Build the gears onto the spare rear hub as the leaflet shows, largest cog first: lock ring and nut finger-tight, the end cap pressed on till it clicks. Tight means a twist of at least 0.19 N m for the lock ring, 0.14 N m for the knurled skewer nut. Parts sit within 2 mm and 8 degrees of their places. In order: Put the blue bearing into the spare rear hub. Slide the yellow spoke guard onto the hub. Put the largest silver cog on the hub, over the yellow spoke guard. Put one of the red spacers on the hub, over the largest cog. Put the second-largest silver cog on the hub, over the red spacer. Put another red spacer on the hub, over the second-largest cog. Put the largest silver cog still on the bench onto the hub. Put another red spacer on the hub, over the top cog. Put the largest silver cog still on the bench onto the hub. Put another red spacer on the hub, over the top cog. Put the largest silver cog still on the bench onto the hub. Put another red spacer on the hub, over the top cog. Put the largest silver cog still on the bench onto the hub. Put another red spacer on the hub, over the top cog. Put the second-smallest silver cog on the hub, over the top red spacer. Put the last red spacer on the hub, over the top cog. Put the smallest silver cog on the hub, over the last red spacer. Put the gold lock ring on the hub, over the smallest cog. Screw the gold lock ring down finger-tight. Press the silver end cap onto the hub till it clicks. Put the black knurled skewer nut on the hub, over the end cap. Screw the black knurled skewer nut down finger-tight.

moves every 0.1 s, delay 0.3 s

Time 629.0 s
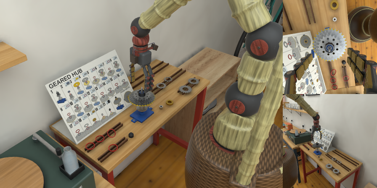C536 R496680507498600499566501425097e562547455

R471530465497489510500
R471529465497489510500
R470529467497489511500
R471531468497490510500
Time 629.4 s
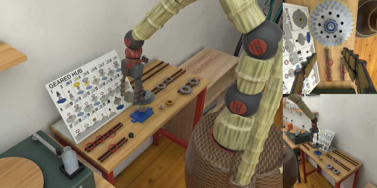C536 R483691494489599493576504435069e555551456

R477532474498492509500
R484531482499494507500
R493525491
R498517497
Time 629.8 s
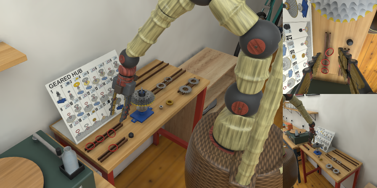C536 R470704479478597487584512448048e545558456

R501508499
hold
R501498501500500501500
hold
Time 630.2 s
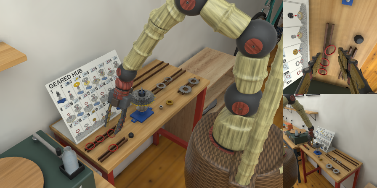C536 R465716474473595485586517452048e539565457

hold
R501499500499503500500
R501498500499506500500
R502498499499510499500
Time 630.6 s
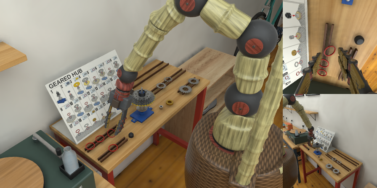C536 R465716474473595485586517452048e539566458

R502498499499514499500
R502498499499517499500
R501497500498518499500
R502498499498518499500
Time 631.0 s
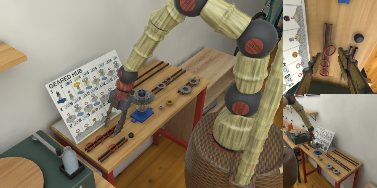C536 R465716474472595486582516445048e539565457

R502498499498517499500
R502498499498517500500
R502497500498518500500
R502497499498518500500
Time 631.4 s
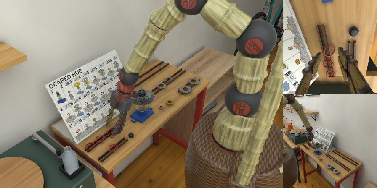C536 R466716473470595492565513425048e539563456

R502498499498517501500
R502499499498517501500
R502498500498518501500
R501497500498518501500
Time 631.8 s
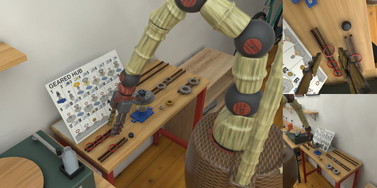C536 R466716473469595497543511410048e538561454

R502498499497517501500
R502499499497517502500
R502499499498517502500
R503499499498517502500
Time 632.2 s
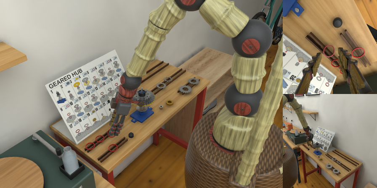C536 R466715472468595503517508402048e537559453

R502500499497518502500
R502501499497518503500
R502501500497517503500
R502500500497517503500
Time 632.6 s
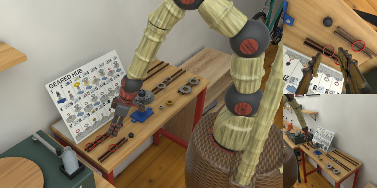C536 R466715472466594508491505401048e536558451

R502500499497517503500
R502500499497517504500
R502500499497517504500
R502499500497517504500
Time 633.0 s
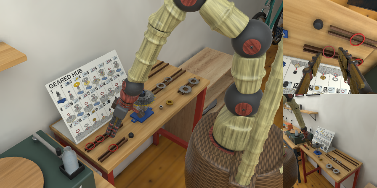C536 R467716471465593512465499406048e536559449

R502500499497517504500
R501500499497517505500
R502500499497516505500
R503500499497514504500
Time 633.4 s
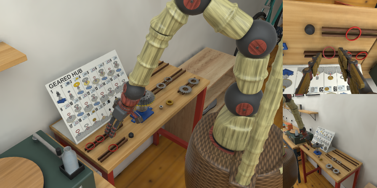C536 R467717471464592518442493419048e538560447

R502500500498513504500
R501499500498510503500
R501499500499506502500
hold
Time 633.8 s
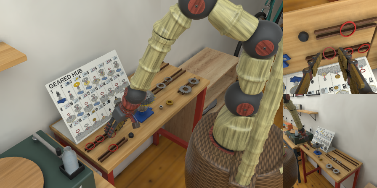C536 R467718470463590522425485435048e540563444

hold
hold
hold
hold
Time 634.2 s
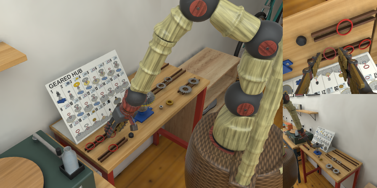C536 R467718470463589525419482444048e541564443

R502498501
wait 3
R499505502
R497511504
R497512504
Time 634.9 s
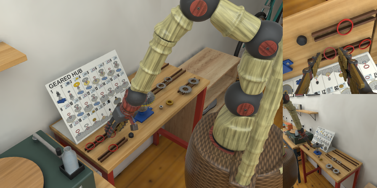C536 R467718471463589525419482443048e541564443

R497508503
R499503502
R501500501
hold
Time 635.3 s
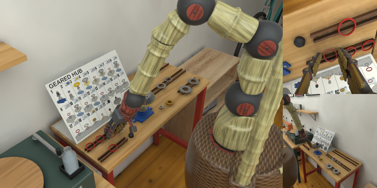C536 R466722472463589525419482443048e539567444

hold
R501500501499500500481
hold
hold
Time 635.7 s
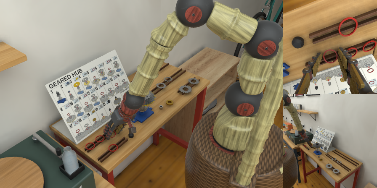C536 R466723472463589525419482444048e539569444

R501499500500500501500
hold
hold
R500499501
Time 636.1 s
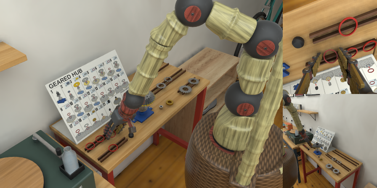C536 R466723472463590525419482444048e538568445

hold
hold
hold
hold
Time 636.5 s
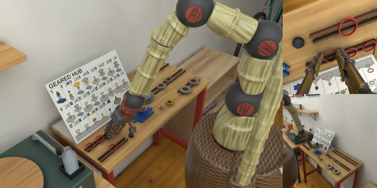C536 R466723472463589525419482444040e539569444

hold
Re494500502
hold
hold
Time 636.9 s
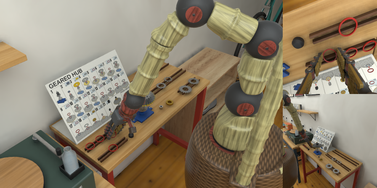C536 R466723472463589525419482444039e539569444

hold
hold
hold
hold
R501500501
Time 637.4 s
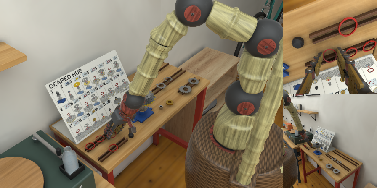C536 R466723472462589525419482444039e538568445

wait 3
R501497501
R501490502
R503481504
R506476509499499502500
R509476515498498503500
R511475519497498504500
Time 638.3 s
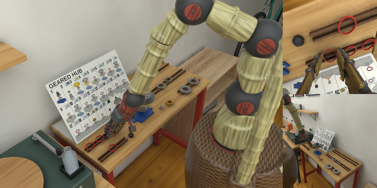C536 R465720473462589525420482444039e539567445

R512473520496498503500
R514466520496500498500
R515459519495501493500
R517453520495502488500
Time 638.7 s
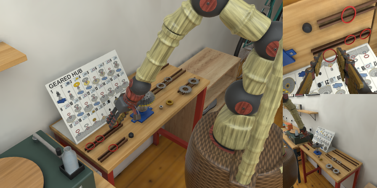C536 R469710479457588520422476442039e550562446

R523447523494503485500e523469500
R533444529492503480500
R553442540491504472500
R562435557493506468500
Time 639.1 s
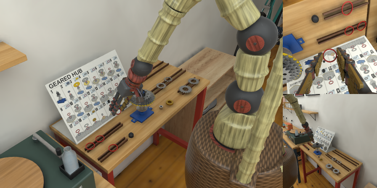C536 R471695484461591516421476443039e549546451

R564454563494506467500
R543478548493503475500
R526497528492500481500
R520500520493499486500
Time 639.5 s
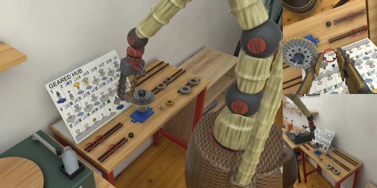C536 R486678495486599502416489447039e560541451

R517505514495499490500
R512516508497500494500
R506524503
R501522501
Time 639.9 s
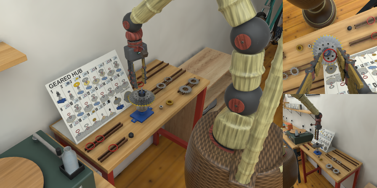C536 R497676508510599490415504448039e555544461

R500515499
hold
R501500499
hold
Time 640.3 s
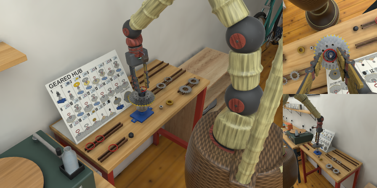C536 R499685510514598488415506448039e549548466

hold
hold
hold
R500499499
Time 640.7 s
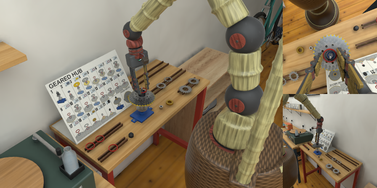C536 R499686509514598489415506448039e549548467

R500499498
hold
hold
hold
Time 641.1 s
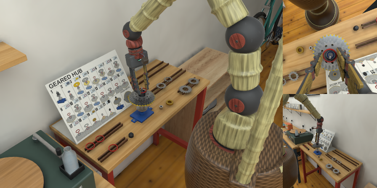C536 R499687509514598489415506448039e549548467

R500500500503500503500
R500502499506500507500
R501503498
R501502499
R502501500
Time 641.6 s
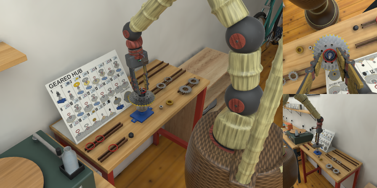C536 R498687509512599490415506448039e549548466

R503501501
R503500501
R502499501500500501500
R501499501499500502500
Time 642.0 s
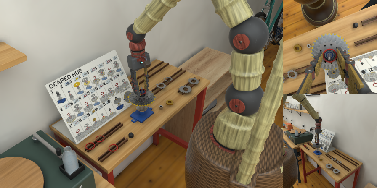C536 R498688509508600494415504448039e551547465

R502500500499500503500
R501500500499500502500
R501499500
hold
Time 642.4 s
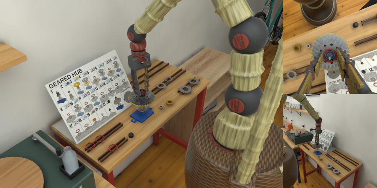C536 R499689509506600493414502448039e552547465

hold
R501502500500500501500
R502505500499500502500
R502505500499500502500
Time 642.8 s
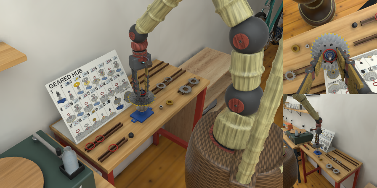C536 R499689509504600492414500448039e552547465

R501504500499500501515
R501502499500500500511
hold
hold
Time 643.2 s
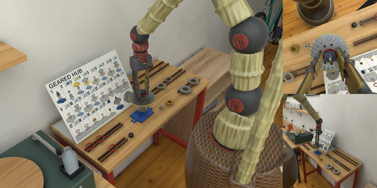C536 R499691510502600491414497448039e552548466

hold
hold
R501498500
R501491500
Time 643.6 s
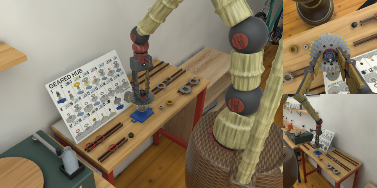C536 R499692509502600491414497448046e552548467

R501481500
R501469500
R503463501500501500536
R508469505500503500500
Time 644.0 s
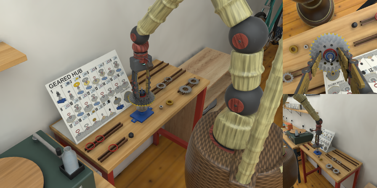C536 R499691510503600491414497448050e552548466

R514481510500505500500
R523495518501510499500
R531505524501514499500
R536512528501516500500
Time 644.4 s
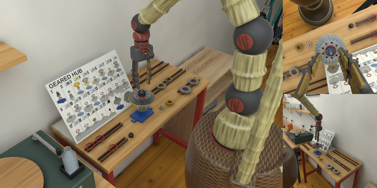C536 R500678510502600491414497450050e559543461

R538516530502516500500
R539519530503517499500
R539521529503517499500
R538522529502517499500
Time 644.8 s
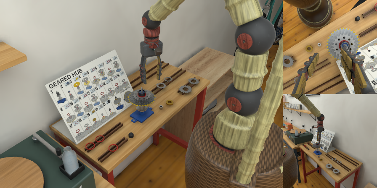C536 R512679520500600492406498467067e563543464

R538522529502517499500
R538522528503517499500
R538522528503517499500
R538523528503517499500
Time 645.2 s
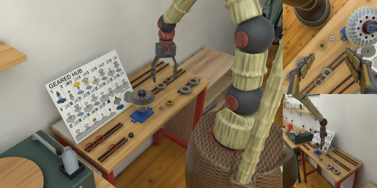C536 R529688533499600494400498491086e566546473

R537522529503517499500
R537522528503517498500
R536523527503516498500
R529526521502513498500
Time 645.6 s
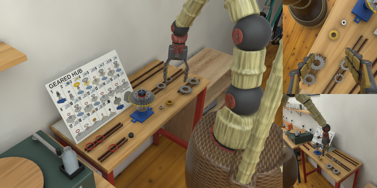C536 R545698546498600497402499517086e570551484

R520527514502509499500
R510522506502505499500
R504514501
R501507499
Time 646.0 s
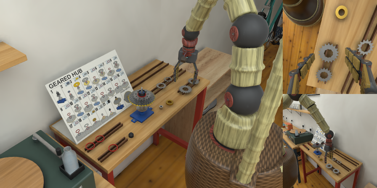C536 R559709558499600499408500540086e574558495

hold
hold
R500498499500500500500
hold
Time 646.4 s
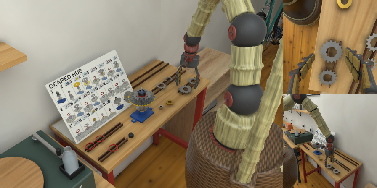C536 R562717560500600500410500544086e574562500

R500500499
R499505499
R498511498
R498512498
R500510499
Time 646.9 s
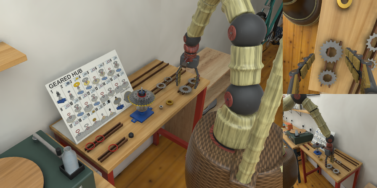C536 R562717560500600500410500544086e574563500

R500504499
R501500499
hold
R501498499500500500477
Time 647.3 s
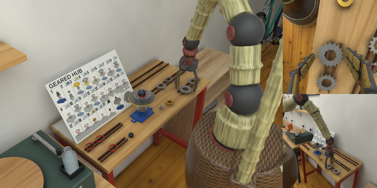C536 R561722560500600500410500544086e573566503

R500498499
hold
hold
hold
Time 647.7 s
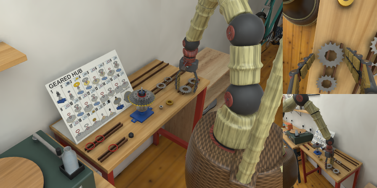C536 R561723560500600500410500544086e573566504

hold
hold
hold
hold
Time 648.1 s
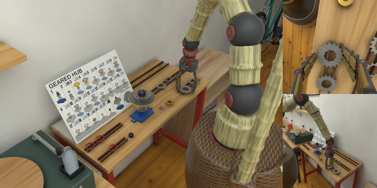C536 R561723560500600500410500544075e573566504

hold
R500497499
R500490499
R499481498
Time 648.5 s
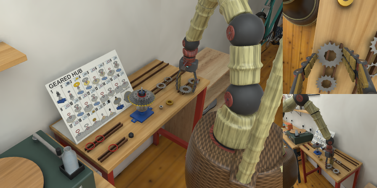C536 R561723560500600500410500544074e573566504

R493470493
R486464486500501500500
R476465478500501499500
R467470471499501499500
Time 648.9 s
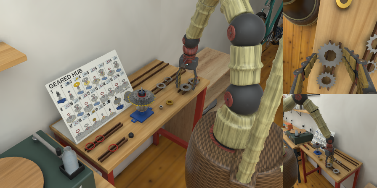C536 R560718559500600500410500544074e573564501

R464473470498502499500
R464473470
R464473470498501500500
R464472469499501499500
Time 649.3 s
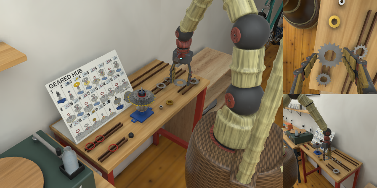C536 R549704550502600501411501545074e570554488

R463472468499502499500
R464473468
R464473469498501500500
R463474469498502500500
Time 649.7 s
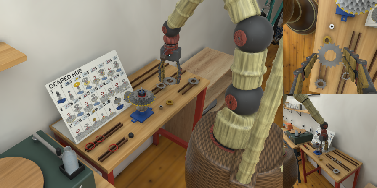C536 R533693537504600500412503547074e566548476

R462475469
R462477469498501500500
R464482470498501499500
R468488473499502499500
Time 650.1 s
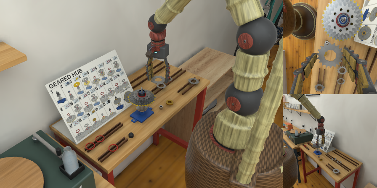C536 R517682524505600499413505549074e564544465

R475498479
R483507486
R492518492
R498524497
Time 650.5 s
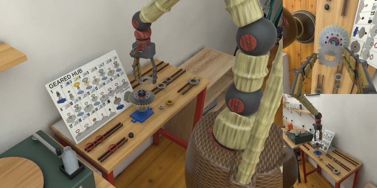C536 R502676512507600498414507551074e560542459

R501523500
R501516500
R501507500
R501500499500500500500
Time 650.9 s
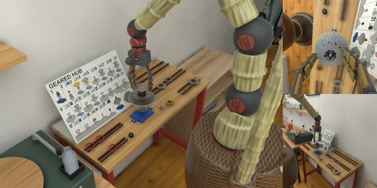C536 R499684509506600497414507551074e555545461

hold
hold
R500501500
R500504501500500499500
